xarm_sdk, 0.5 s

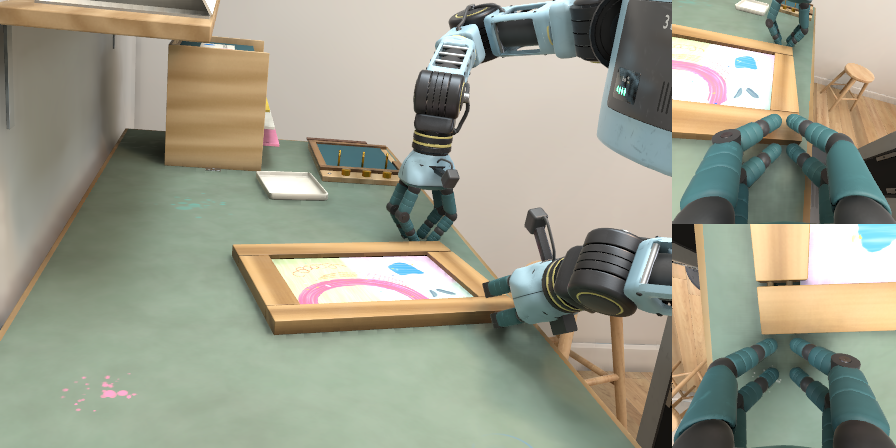R 320 -218 18, 0 0 -100, 99 17 1, 12, tips 19 -14 131, 19 14 131, -19 14 131, -19 -14 131. L 272 64 31, 5 -85 -53, -97 -17 18, 4, tips 19 10 131, 19 -10 131, -19 -10 131, -19 10 131. Base. Camera 641 898 396, -16 -94 -31, -99 13 10
right.set_servo_cartesian([319.7, -218.3, 18.0, 179.7, 0.0, 99.5])
right.set_gripper_position(90)
right.move_thumb(18.5, -14.2, 130.7)
right.move_index(18.6, 13.8, 131.2)
right.move_middle(-18.6, 14.0, 131.1)
right.move_ring(-18.6, -13.7, 130.8)
left.set_servo_cartesian([271.5, 64.2, 31.0, 161.7, -56.1, -64.5])
left.set_gripper_position(29)
left.move_thumb(18.7, 9.9, 131.2)
left.move_index(18.6, -10.1, 130.9)
left.move_middle(-18.6, -10.4, 131.1)
left.move_ring(-18.6, 10.4, 131.3)
base.move(0.0, 0.0, 0.0)

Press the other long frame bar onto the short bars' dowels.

right.set_servo_cartesian([319.2, -218.2, 18.1, 180.0, -0.1, 99.7])
right.set_gripper_position(89)
right.move_thumb(18.5, -14.3, 130.7)
right.move_index(18.6, 13.7, 130.8)
right.move_middle(-18.6, 14.2, 131.6)
right.move_ring(-18.6, -14.3, 130.8)
left.set_servo_cartesian([272.1, 61.5, 24.5, 161.7, -56.1, -64.6])
left.set_gripper_position(27)
left.move_thumb(18.7, 9.5, 130.5)
left.move_index(18.6, -9.9, 130.5)
left.move_middle(-18.6, -12.4, 132.7)
left.move_ring(-18.6, 9.3, 131.2)
base.move(0.0, -0.1, 0.0)
